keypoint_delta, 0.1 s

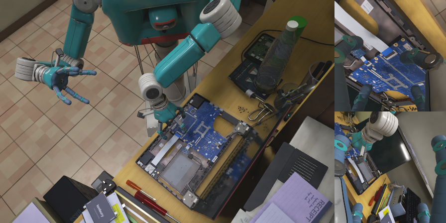R -344 610 429, 93 7 -35, -32 -24 -92, 126, tips 0 -73 123, 72 0 123, 0 72 123, -72 0 123. L -56 809 363, 28 93 -23, -72 36 59, 61, tips 0 26 122, 53 0 124, 0 -48 123, -54 0 124. Camera 870, -9 88 47, 99 10 0

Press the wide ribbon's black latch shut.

R500500500 L494462505464523530547474463t500541502i518500499m500478500r483500499
